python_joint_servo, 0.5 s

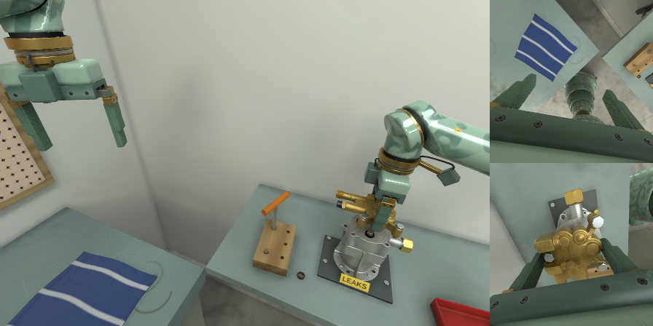R joints 91 58 -81 94 -132 117 116, 499 -350 1037, 0 0 -100, -86 50 0, 90. L joints 133 33 -110 77 161 -122 83, 517 221 1239, 0 0 -100, 0 -100 0, 110. Torso joints 354. Base. Camera 150 -10 1412, 84 -9 -54, -11 -99 0
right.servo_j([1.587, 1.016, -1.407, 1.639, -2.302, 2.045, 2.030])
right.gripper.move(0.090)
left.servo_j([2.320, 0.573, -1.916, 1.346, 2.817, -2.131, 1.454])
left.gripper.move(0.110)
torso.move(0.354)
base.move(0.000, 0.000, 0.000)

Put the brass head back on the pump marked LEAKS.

right.servo_j([1.576, 1.005, -1.396, 1.662, -2.301, 2.043, 2.063])
right.gripper.move(0.080)
left.servo_j([2.321, 0.576, -1.915, 1.350, 2.817, -2.130, 1.455])
